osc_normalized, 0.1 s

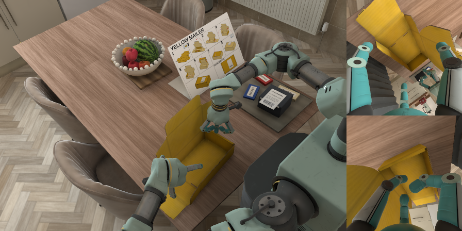R 467 -44 139, 4 4 -100, -66 75 1, 10, tips 0 0 147, 17 10 108, -16 9 108. L 403 220 194, 29 -40 -87, 95 9 28, 142, tips 0 81 147, 70 -40 147, -70 -40 147. Base. Camera -47 526 1127, 54 -38 -75, -66 -75 -9

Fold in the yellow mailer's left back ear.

[0.003, 0.036, -0.037, 0.011, -0.013, 0.087, 0.87, 0.000, 0.000, 0.000, 0.000, 0.000, 0.000, 0.000, 0.000, 0.000, 0.022, 0.010, -0.018, -0.017, 0.021, 0.014, -0.72, 0.000, -0.016, -0.001, 0.000, 0.000, 0.000, 0.000, 0.000, 0.000, 0.000, 0.000, 0.000]
